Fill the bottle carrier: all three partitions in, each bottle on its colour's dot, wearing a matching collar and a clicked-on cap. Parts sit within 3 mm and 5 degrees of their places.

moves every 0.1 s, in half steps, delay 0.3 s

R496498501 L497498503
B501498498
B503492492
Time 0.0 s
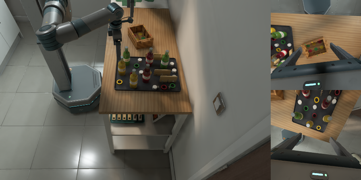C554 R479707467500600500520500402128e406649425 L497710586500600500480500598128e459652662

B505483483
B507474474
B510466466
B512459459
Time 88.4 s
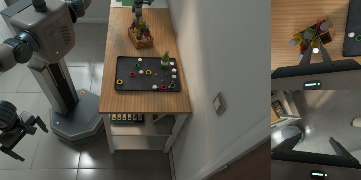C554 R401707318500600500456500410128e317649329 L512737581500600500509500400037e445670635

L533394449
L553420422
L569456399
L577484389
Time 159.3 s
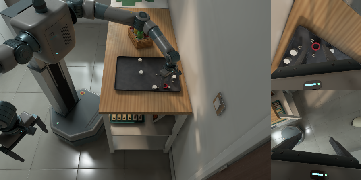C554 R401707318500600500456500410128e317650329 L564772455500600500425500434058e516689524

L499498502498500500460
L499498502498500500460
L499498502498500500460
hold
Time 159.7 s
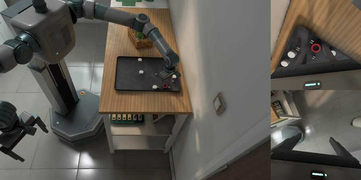C554 R401707318500600500456500410128e317650329 L564775455500600500425500434041e516690523

L499494502
L497476505
L496452509
L492424529
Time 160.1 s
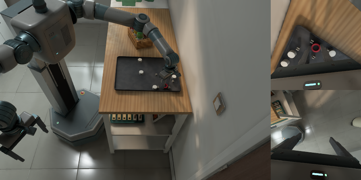C554 R401707318500600500456500410128e317650329 L564774455499600500425499434041e516690524

L486408553500498500500e508442562
L477410586500496500500e507444591
L470420608500494502500
L465432623500492502500
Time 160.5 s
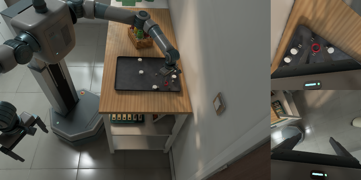C554 R401707317500600500456500410128e317650329 L563765458500600499425500434041e517684530

L464436628500490502500
L464436628500488502500
L464436628500488502500
L464436628500488502500
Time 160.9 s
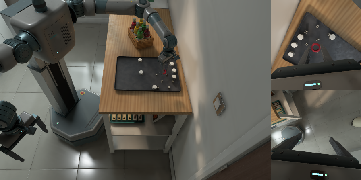C554 R401707318500600500456500410128e317649329 L558751479501600499428500430041e516677551

L465436630500488502500
L465438630500488502500
L465436630500486502500
L465438630500486502500
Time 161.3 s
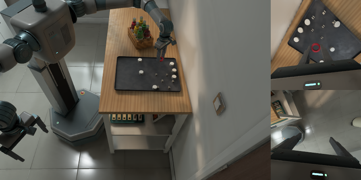C554 R401707318500600500456500410128e317649329 L552740500501600499433500426041e510672572

L465436630502486501500
L464438628502486501500
L464436628500488502500
L464436628500488502500
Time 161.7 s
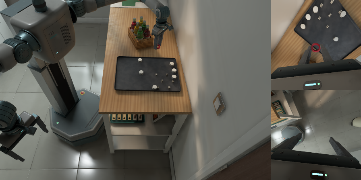C554 R401707318500600500456500410128e317649329 L547731519501600499438500421041e501668591

L464436628500488502500
L464436628500488502500
L464442628500488502500
L463464630502490501500
